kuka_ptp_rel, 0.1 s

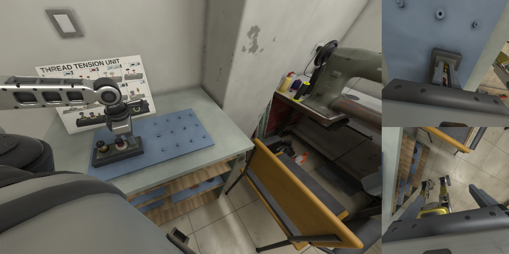R joints 131 57 -96 129 -55 98 -106, 282 -192 296, 0 0 -100, 0 -100 0, 110. L joints 61 101 -77 129 84 -75 -9, 272 399 73, 0 0 -100, -62 -78 0, 11. Torso joints 434. Base. Head 30 45. Camera 111 41 460, 61 35 -71, 50 -87 0

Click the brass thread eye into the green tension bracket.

L: PTP_REL {A1 0.00, A2 0.05, A3 -0.02, A4 0.01, A5 0.00, A6 0.08, A7 -0.03}
L: GRIP(24.5)
